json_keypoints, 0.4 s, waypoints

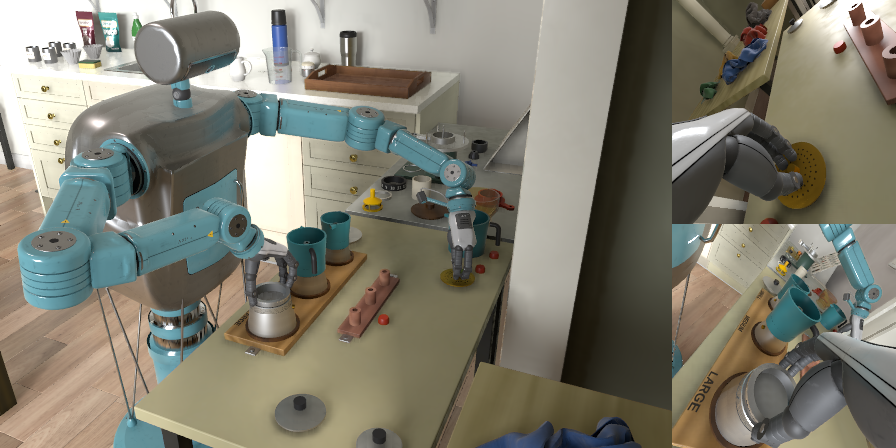R 372 -132 102, 0 -1 -100, 26 97 0, 74, tips 15 2 125, 24 91 125, 6 90 125. L 662 216 25, 0 0 -100, -50 86 0, 14, tips 16 -32 124, 23 -61 125, 6 -61 125. Base. Camera 937 -996 740, -39 81 -44, 90 43 -2
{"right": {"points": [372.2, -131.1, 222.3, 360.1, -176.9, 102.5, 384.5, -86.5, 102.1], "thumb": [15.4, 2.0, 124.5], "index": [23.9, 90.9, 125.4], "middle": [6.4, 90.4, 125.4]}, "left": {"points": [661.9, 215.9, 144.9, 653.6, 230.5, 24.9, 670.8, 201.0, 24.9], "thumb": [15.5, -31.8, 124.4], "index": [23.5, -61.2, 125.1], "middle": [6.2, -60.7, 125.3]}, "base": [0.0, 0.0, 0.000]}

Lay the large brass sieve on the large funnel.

{"right": {"points": [372.0, -131.1, 212.7, 361.8, -169.9, 92.9, 382.4, -93.6, 92.5], "thumb": [16.4, 10.0, 125.5], "index": [23.8, 88.2, 125.5], "middle": [6.4, 86.0, 125.1]}, "left": {"points": [661.8, 215.7, 144.6, 656.5, 225.2, 24.6, 667.7, 205.9, 24.7], "thumb": [14.6, -38.2, 124.4], "index": [23.5, -55.6, 125.1], "middle": [6.2, -53.3, 125.4]}}
